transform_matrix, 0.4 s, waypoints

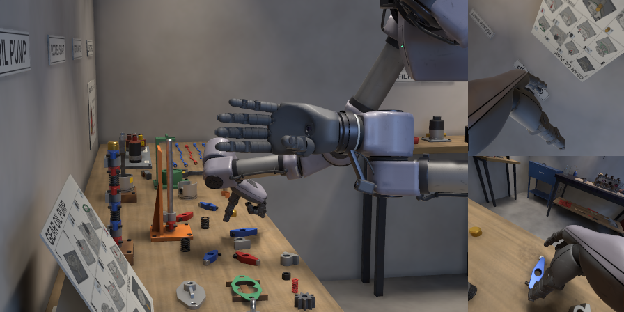R 453 -431 54, 19 -28 -94, -87 -49 -3, 63, tips 15 -7 125, 25 99 126, 5 44 74, -11 40 66, -27 38 60. L 294 366 373, 49 86 12, -87 49 6, 96, tips 15 12 123, 26 -105 124, 5 -106 125, -16 -106 122, -40 -102 103. Base. Camera 135 1292 504, 20 -97 -16, -98 -20 0
right matrix: 0.448 -0.873 0.193 0.453 -0.827 -0.487 -0.283 -0.431 0.341 -0.033 -0.940 0.054; gripper: 0.063; thumb: 0.015 -0.007 0.125; index: 0.025 0.099 0.126; middle: 0.005 0.044 0.074; ring: -0.011 0.040 0.066; little: -0.027 0.038 0.060
left matrix: 0.003 -0.872 0.490 0.294 0.137 0.485 0.863 0.366 -0.991 0.064 0.121 0.373; gripper: 0.096; thumb: 0.015 0.012 0.123; index: 0.026 -0.105 0.124; middle: 0.005 -0.106 0.125; ring: -0.016 -0.106 0.122; little: -0.040 -0.102 0.103
base: 0.000 0.000 0.000

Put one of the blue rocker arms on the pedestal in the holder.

right matrix: 0.441 -0.879 0.181 0.453 -0.831 -0.476 -0.287 -0.430 0.338 -0.024 -0.941 0.016; thumb: 0.015 -0.006 0.125; index: 0.025 0.098 0.126; little: -0.027 0.038 0.059
